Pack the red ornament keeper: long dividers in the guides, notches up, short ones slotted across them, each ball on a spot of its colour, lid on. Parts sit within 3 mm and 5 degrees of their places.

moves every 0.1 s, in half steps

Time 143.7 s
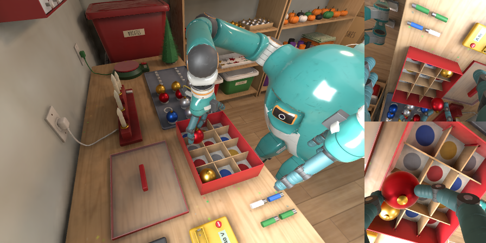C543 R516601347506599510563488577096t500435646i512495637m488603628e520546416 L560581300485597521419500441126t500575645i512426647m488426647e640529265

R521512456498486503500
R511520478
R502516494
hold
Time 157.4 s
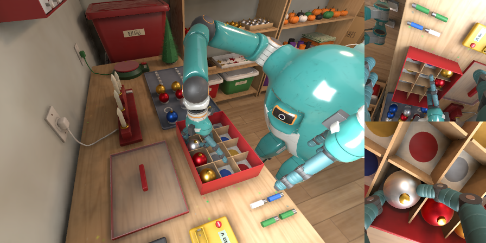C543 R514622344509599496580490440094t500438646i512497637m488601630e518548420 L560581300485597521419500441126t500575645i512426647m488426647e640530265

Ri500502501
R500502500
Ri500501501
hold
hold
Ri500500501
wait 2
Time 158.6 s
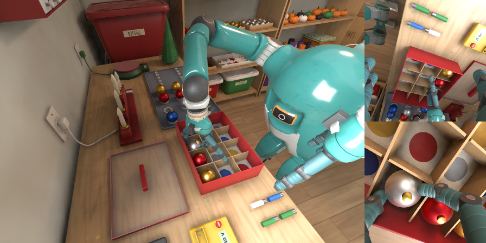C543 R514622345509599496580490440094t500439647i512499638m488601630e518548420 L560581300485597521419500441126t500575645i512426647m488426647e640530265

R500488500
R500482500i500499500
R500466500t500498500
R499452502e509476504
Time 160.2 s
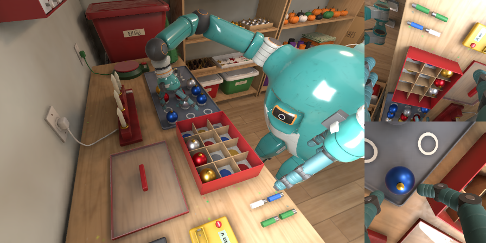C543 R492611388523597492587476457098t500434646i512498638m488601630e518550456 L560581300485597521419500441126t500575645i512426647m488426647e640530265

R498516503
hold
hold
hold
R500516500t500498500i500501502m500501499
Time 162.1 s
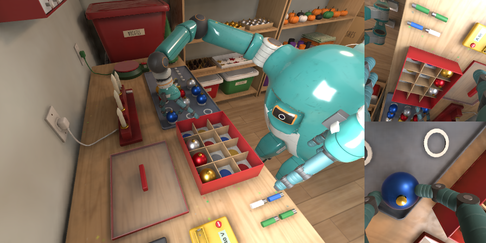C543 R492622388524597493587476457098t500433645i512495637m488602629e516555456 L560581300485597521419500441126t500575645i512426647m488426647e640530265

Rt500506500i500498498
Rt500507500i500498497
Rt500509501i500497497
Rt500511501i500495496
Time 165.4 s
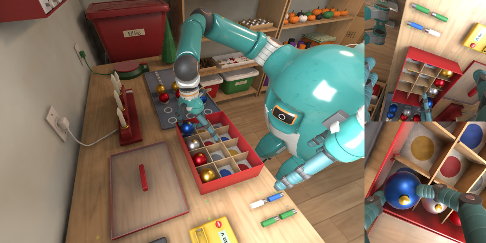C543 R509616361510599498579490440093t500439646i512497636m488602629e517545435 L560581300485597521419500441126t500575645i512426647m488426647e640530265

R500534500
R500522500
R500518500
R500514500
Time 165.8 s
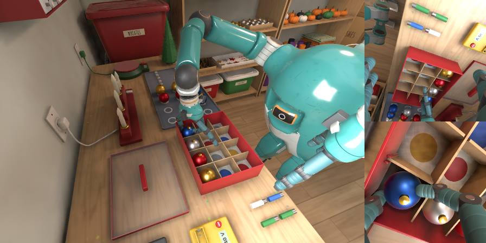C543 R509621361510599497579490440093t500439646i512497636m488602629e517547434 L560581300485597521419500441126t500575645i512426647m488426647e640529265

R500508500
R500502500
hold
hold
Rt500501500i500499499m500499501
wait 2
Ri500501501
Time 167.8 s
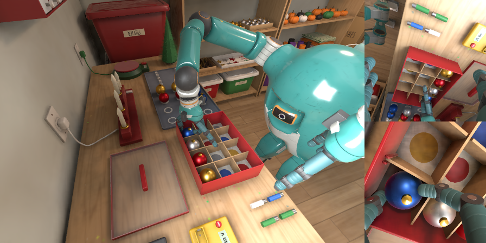C543 R509623361510599497579490440094t500439646i512499637m488601630e516548434 L560581300485597521419500441126t500575645i512426647m488426647e640529265

Rt500501501i500500501
Ri500499500
hold
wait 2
R500498500
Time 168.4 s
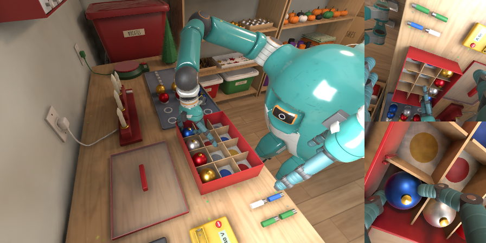C543 R509623361510599497579490440093t500439646i512498638m488601630e516548434 L560581300485597521419500441126t500575645i512426647m488426647e640529265

R500496500
R500492500
R500492500
R500490500t500499500i500500501
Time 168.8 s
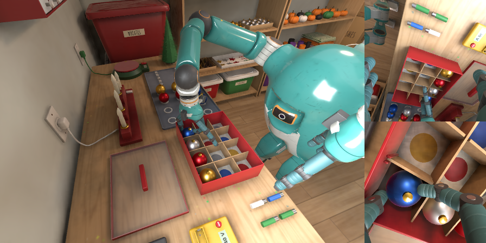C543 R509621361510599497579490440093t500439647i512498637m488601630e517547434 L560581300485597521419500441126t500575645i512426647m488426647e640529265

R500486500
R500480500i500499500
R500486500t500499500i500499500
Rt500499500
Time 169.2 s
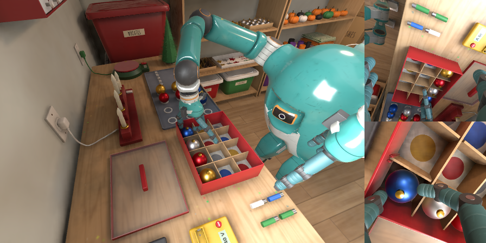C543 R509618361510599497579490440094t500438647i512498638m488601630e517546435 L560581300485597521419500441126t500575645i512426647m488426647e640529265

Rt500499500
R500494500t500499500
R500474503t500499500
R498454516t500499500
R492448544498498499500t500499500
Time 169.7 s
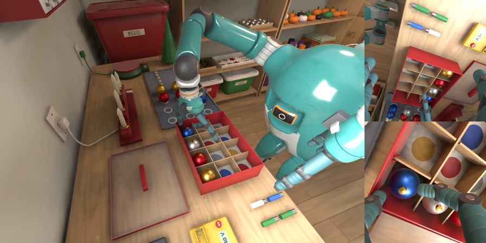C543 R509613362510599497579490440094t500438647i512498638m488601630e518544436 L560581300485597521419500441126t500575645i512426647m488426647e640529265

R489456574498496496500e512484571
R487474595498494496500t500498500e514492588
R483492607498494496500t500498500e517504595
R482502611499494494500e520512597
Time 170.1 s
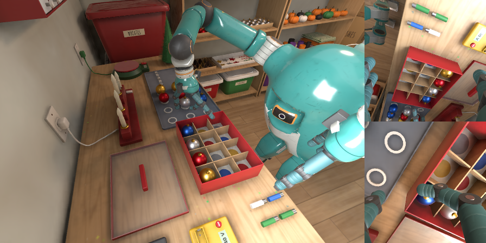C543 R505607380512599495581487443097t500435647i512498638m488601630e521542455 L560581300485597521419500441126t500575645i512426647m488426647e640529265

R485502611499494494500t500498500e525516594
R485498611498492496500e531514588
R483502612499492494500t500498500e535516584
R483500610499494494500t500498499
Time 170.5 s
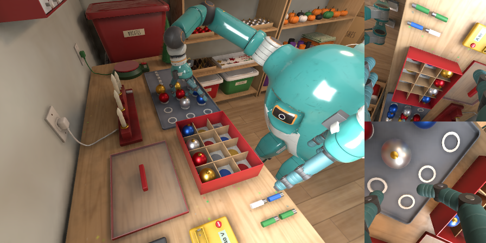C543 R502607404516598494584483448099t500433647i512498638m488601630e527546474 L560581300485597521419500441126t500575645i512426647m488426647e640530265

R483502610498494496500t500497499
R483500610498494496500
R483500610498494496500t500499500
R483500610499494494500t500499500
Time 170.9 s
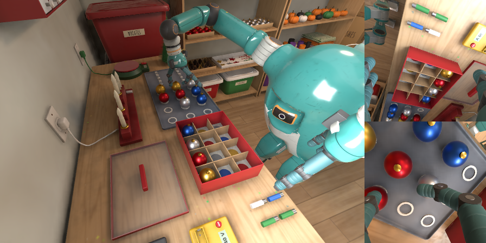C543 R498607428520598493585479452101t500431646i512498638m488601630e536550489 L560581300485597521419500441126t500575645i512426647m488426647e640529265

R484504608499494494500
R487512595500494497500t500499500e533506532
R489520574500494497500t500499500
R493526542t500499500
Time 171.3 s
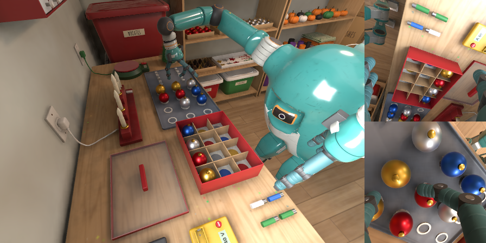C543 R495608446523597492586476456102t500430646i512498638m488601630e543553496 L560581300485597521419500441126t500575645i512426647m488426647e640529265

R497528518t500499500
R499516504t500498500
hold
hold
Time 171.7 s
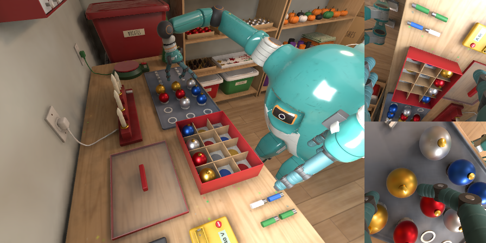C543 R495613450523597493587476456104t500428646i512498638m488601630e543554497 L560581300485597521419500441126t500575645i512426647m488426647e640529265

hold
R497516498t500501500i500501502m500501499
R497532498
R498536499
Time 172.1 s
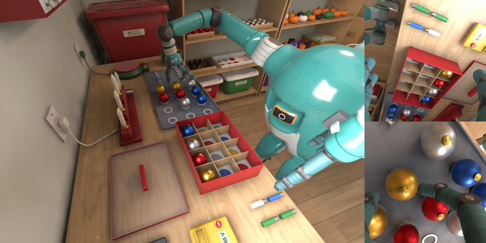C543 R494616450523597493587476456105t500428646i512499640m488602629e542554497 L560581300485597521419500441126t500575645i512426647m488426647e640529265

R500530500
R501522498
R504516498
R503508500
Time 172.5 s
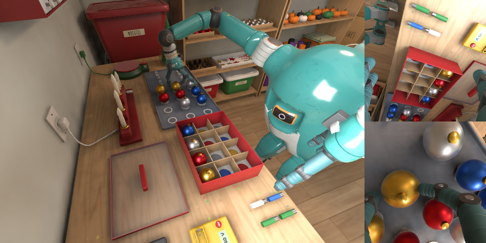C543 R495621449523597493587476456105t500428646i512499640m488602629e542555497 L560581300485597521419500441126t500575645i512426647m488426647e640529265

hold
R500500500
hold
Rt500501499i500496497
hold
Rt500502499
Rt500504500i500497497
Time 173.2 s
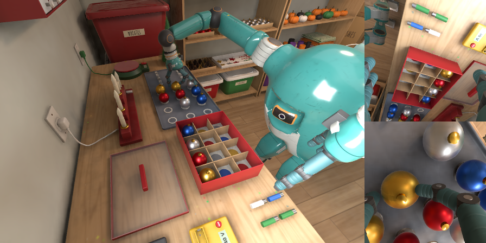C543 R495621450523597493587476456102t500429645i512495638m488602629e542556497 L560581300485597521419500441126t500575645i512426647m488426647e640529265

Rt500505501
Rt500506501i500498498
Rt500506500i500498498
Rt500505500
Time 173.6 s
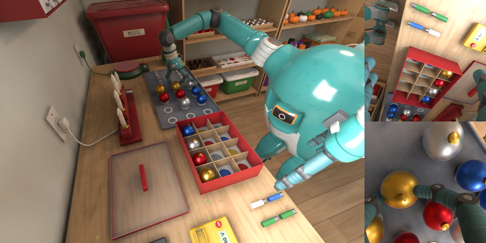C543 R495621450523597493587476456095t500435645i512494636m488602629e542555497 L560581300485597521419500441126t500575645i512426647m488426647e640529265

Rt500506500i500498498
Rt500508501i500497497
Rt500510501i500495496
Rt500511501
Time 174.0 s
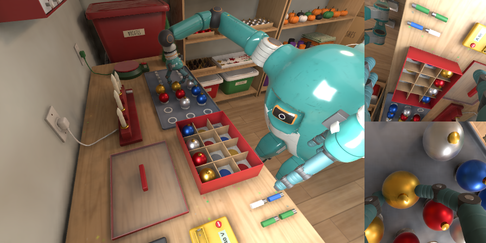C543 R495621450523597493587476456094t500438645i512496636m488602629e542555497 L560581300485597521419500441126t500575645i512426647m488426647e640529265

hold
R500498500t500508502i500494496
R500492500
R500480500
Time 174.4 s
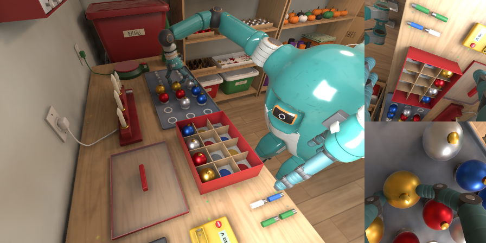C543 R495621450523597493587476456093t500439646i512497636m488602629e542555497 L560581300485597521419500441126t500575645i512426647m488426647e640529265

R500468500
R500456500
R502436494
R506422482500502500500
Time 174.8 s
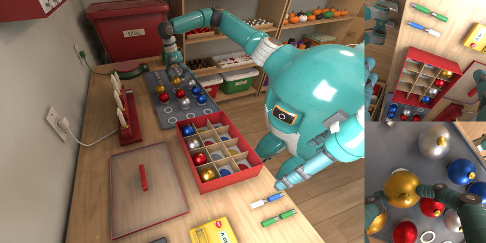C543 R495611449523597493587476456093t500439646i512497636m488602629e543554497 L560581300485597521419500441126t500575645i512426647m488426647e640529265

R516434452500502503500
R526462425502504504500e487480480
R532484407502506504500e480478473
R534494401502506504500
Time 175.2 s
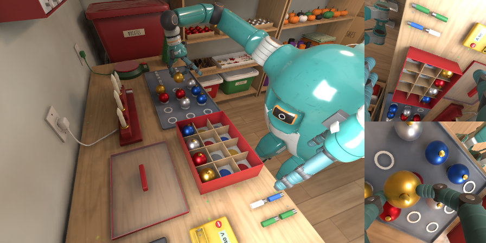C543 R500601435520598493586479453093t500439646i512497636m488602629e540550493 L560581300485597521419500441126t500575645i512426647m488426647e640529265

R534498401502506504500
R534500401500506503500
R535500399499506504500e469480452
R534500401499504504500e469476444
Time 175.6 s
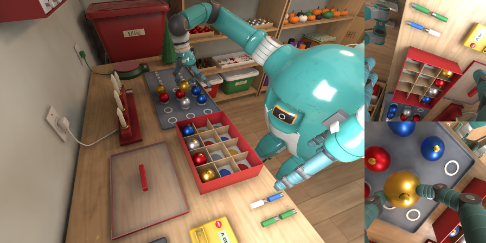C543 R508601414517598494584482449093t500439646i512497636m488602629e533546484 L560581300485597521419500441126t500575645i512426647m488426647e640529265

R534498401501504506500e468474436
R534500401502506504500e468474429
R534500401500506503500
R534500401500506503500
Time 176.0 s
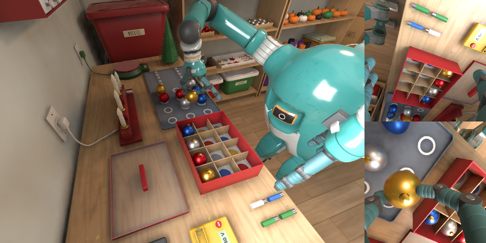C543 R515601393514599495583486446093t500439646i512497636m488602629e527541468 L560581300485597521419500441126t500575645i512426647m488426647e640529265

R535498399499506504500
R536500402501506506500e483480412
R531500411501504506500e491478416
R527504423500504503500e495484426
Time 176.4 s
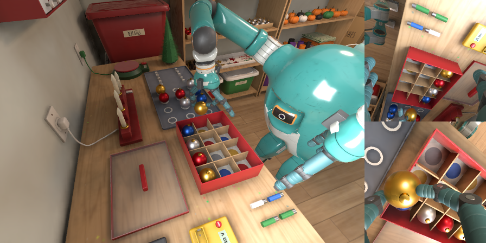C543 R522601374510599496581489443093t500439646i512497636m488602629e523537449 L560581300485597521419500441126t500575645i512426647m488426647e640529265

R519512452499502502500
R508520476
R502514494
hold
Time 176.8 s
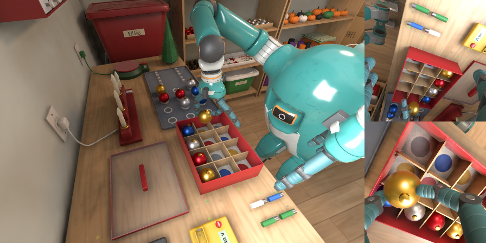C543 R525604365509599496580490441093t500439646i512497636m488602629e522537442 L560581300485597521419500441126t500575645i512426647m488426647e640529265

hold
hold
R499516502501502498500
R496534502501506498500
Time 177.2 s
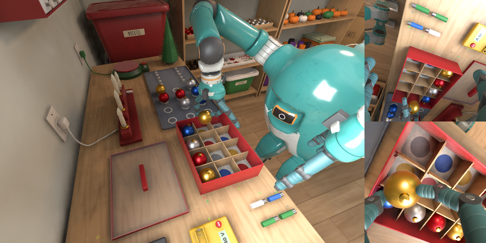C543 R525607366509599496580490441093t500439646i512497636m488602629e521537443 L560581300485597521419500441126t500575645i512426647m488426647e640529265

R496546502501506498500
R498550503501504498500e490518493
R499550502e492516491
R500544500e493514490
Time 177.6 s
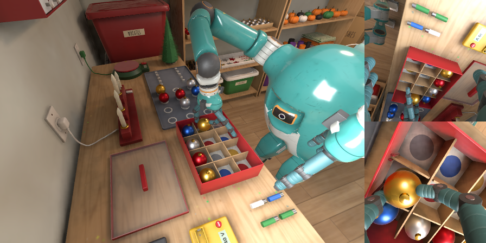C543 R525617366510599496578490438093t500439646i512497636m488602629e519541441 L560581300485597521419500441126t500575645i512426647m488426647e640529265

R500534500
R500524500
R500518500
R500514500
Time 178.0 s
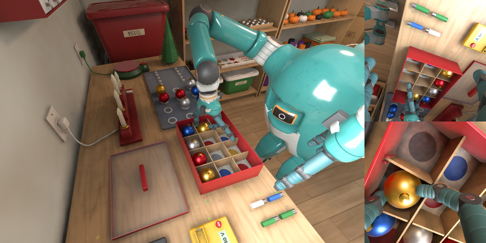C543 R525622366510599496578489438093t500439646i512497636m488602629e518544441 L560581300485597521419500441126t500575645i512426647m488426647e640529265

R500508500
hold
hold
Rt500499500i500499499m500499501
hold
